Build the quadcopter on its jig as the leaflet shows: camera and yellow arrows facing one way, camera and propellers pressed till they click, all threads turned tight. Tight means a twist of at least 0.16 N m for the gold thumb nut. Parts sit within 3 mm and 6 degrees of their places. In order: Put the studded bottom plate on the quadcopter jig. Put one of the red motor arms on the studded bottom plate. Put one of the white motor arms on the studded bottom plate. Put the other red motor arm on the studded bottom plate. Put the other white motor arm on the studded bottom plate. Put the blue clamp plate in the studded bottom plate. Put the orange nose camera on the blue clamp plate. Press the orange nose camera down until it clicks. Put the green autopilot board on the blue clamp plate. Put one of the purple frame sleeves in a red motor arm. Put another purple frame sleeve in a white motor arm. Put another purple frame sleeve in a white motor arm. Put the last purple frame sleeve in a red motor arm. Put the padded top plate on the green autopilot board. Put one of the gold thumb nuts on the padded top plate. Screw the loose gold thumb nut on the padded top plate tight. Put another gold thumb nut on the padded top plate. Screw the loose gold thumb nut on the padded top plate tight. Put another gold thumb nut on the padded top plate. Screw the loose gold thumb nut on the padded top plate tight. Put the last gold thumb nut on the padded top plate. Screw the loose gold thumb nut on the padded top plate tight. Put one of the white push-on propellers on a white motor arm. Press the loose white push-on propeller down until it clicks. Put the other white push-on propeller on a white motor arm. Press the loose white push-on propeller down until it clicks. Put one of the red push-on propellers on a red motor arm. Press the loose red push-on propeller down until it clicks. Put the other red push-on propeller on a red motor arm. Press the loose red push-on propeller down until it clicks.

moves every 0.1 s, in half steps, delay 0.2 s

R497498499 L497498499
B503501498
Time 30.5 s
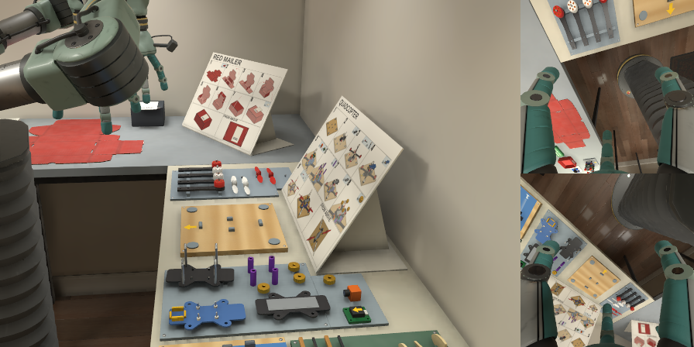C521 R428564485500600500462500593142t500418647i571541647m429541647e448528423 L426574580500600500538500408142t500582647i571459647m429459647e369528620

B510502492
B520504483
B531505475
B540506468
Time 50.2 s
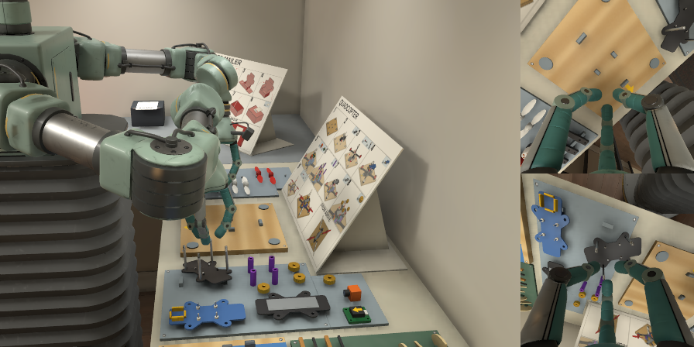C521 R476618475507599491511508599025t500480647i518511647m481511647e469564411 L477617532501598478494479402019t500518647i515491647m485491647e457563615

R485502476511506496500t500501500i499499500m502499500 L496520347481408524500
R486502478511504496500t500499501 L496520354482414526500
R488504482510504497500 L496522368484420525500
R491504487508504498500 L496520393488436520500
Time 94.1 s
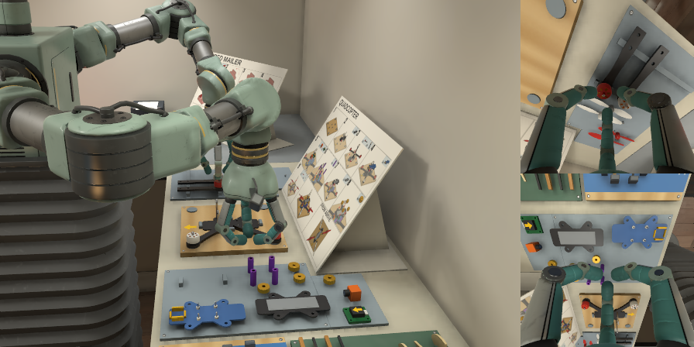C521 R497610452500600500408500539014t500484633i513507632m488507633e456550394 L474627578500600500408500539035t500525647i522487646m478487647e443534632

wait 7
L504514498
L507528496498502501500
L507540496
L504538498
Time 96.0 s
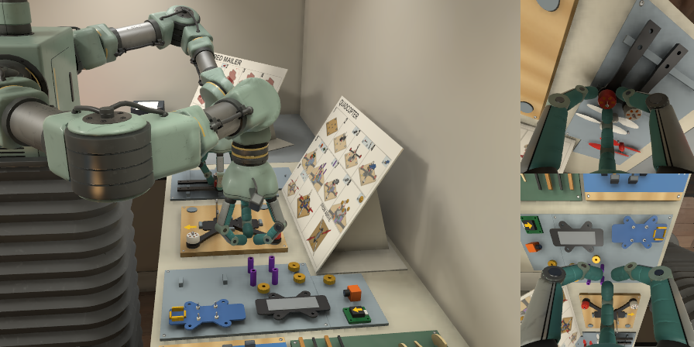C521 R497610452500600500408500539014t500484633i513507632m488507633e456550394 L475634577500600500408500539028t500521647i520489647m481489647e445539630

Lt500483490i478513485m522513485
Lt500480489i475515483m525514483
hold
Li476514484m524513484
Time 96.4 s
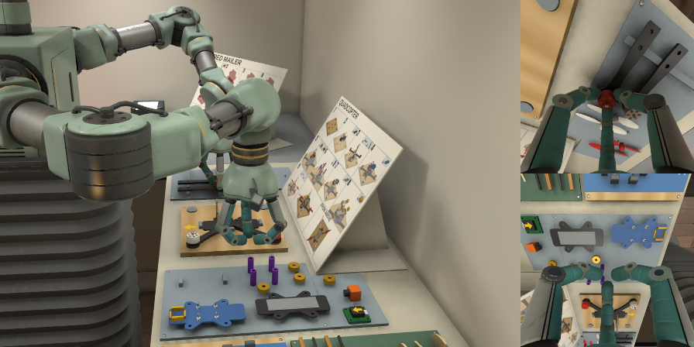C521 R497610452500600500408500539014t500484633i513507632m488507633e456550394 L475634577500600500408500539022t500519646i517490646m484491646e445539630

hold
hold
L497482499500496500500
L495470496500490500500
L491460487499470498500
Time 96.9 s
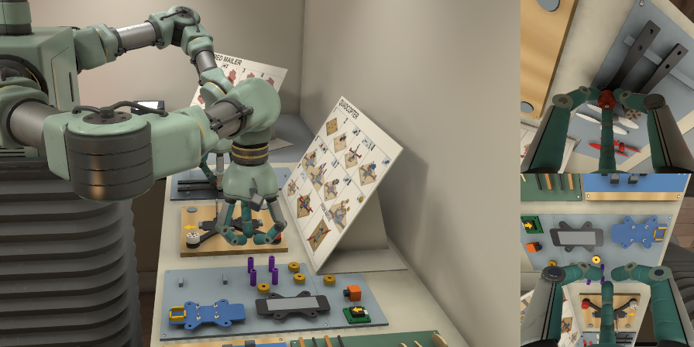C521 R497610452500600500408500539014t500484633i513507632m488507633e456550394 L475634577500600500408500539021t500518646i517491646m484491646e445539630

L485462476500448500500
L477466462500418500500
L473468451500396500500
L471470443500380500500
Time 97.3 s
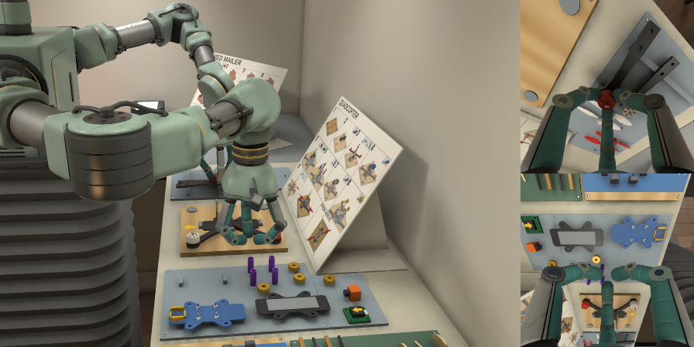C521 R497610452500600500408500539014t500484633i513507632m488507633e456550394 L474629575500600500403500523021t500518646i517491646m484491646e445537630

L470470441500372500500
L469472439498370501500
L467472440498368501500
L467474440498368501500
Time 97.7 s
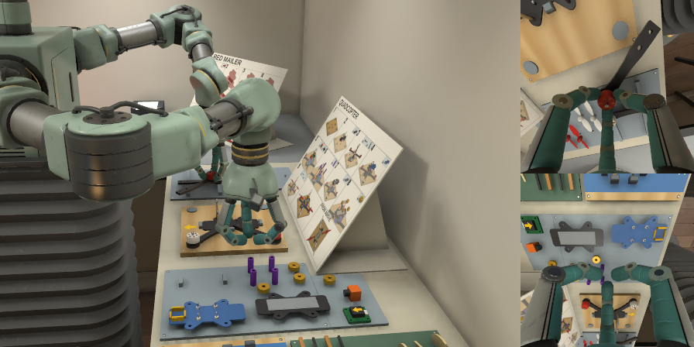C521 R497610452500600500408500539014t500484633i513507632m488507633e456550394 L470624566500600500408500462021t500518646i517491646m484491646e447538628

L467476440500368500500
L467478440500368500500
L467482440500370500500
L472484445499376498500
